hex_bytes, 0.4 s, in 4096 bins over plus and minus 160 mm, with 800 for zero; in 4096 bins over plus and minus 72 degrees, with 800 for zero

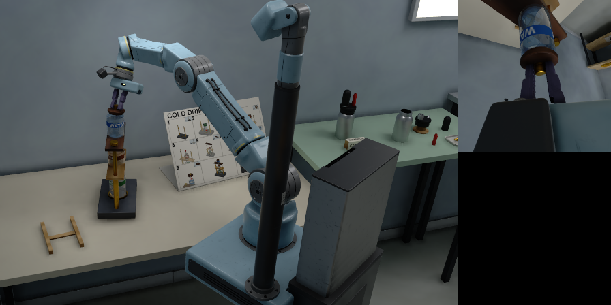R -329 779 1686, -21 87 -45, 91 0 -42, 16. Base. Camera 1159, 3 49 87, 100 -6 0

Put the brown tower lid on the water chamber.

7EB7F686C800800800FFF800800800
